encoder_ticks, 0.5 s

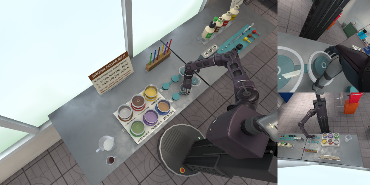R joints 57 63 -100 82 119 -63 -123, 325 -298 22, 0 0 -100, -57 82 0, 81, tips 8 -15 101, 20 91 102, 1 92 102, -14 87 100, -24 95 80. Torso joints 741. Base. Camera 362 353 1186, 20 -32 -93, -82 -57 2
2692,2766,907,2984,3403,1330,644,81,8,-15,101,20,91,102,1,92,102,-14,87,100,-24,95,80,741,0,0,2048

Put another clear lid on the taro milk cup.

2815,2845,954,3194,3366,1246,843,79,8,-4,105,21,88,103,2,88,102,-14,83,101,-24,96,79,741,0,0,2048
